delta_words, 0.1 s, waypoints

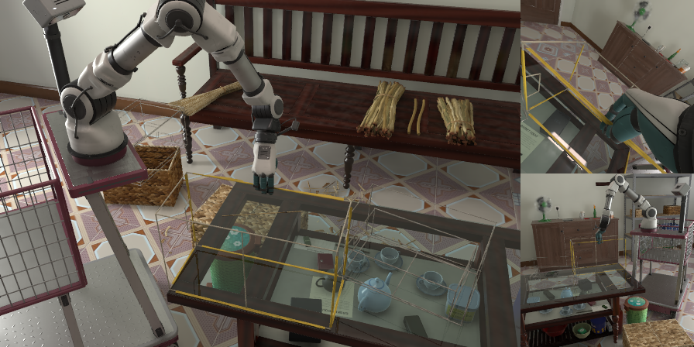R 18 857 1213, 1 100 7, -14 7 -99, 0, tips 15 48 122, 22 53 125, 5 47 124, -12 43 119. Camera 1155, 0 55 83, 100 1 0

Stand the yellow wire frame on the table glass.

R right 4 down 10 away 12 tipaway 0 open 1t506531481i497478489m500491495r500499500
